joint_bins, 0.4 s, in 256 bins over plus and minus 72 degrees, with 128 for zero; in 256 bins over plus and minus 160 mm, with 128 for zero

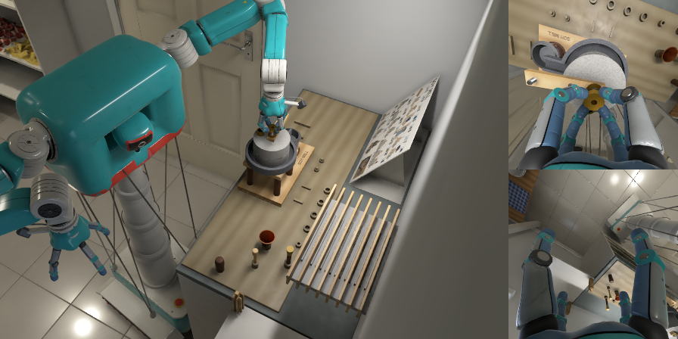R joints 65 91 -38 124 -67 104 144, 328 -360 372, 0 0 -100, 0 100 0, 126, tips 0 -73 123, 72 0 123, 0 72 123, -72 0 123. L joints 98 84 -93 123 -76 78 36, 377 315 285, 2 1 -100, 94 -34 1, 24, tips 0 20 123, 18 0 122, 0 -17 122, -18 0 122. Torso joints 591. Base. Camera 952 -543 1279, -39 52 -76, 79 61 1

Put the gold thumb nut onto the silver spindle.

128 128 128 128 128 128 128 255 128 128 128 128 128 128 128 128 128 128 128 128 126 127 127 129 126 126 129 18 128 128 128 128 128 128 128 128 128 128 128 128 128 128 128 128
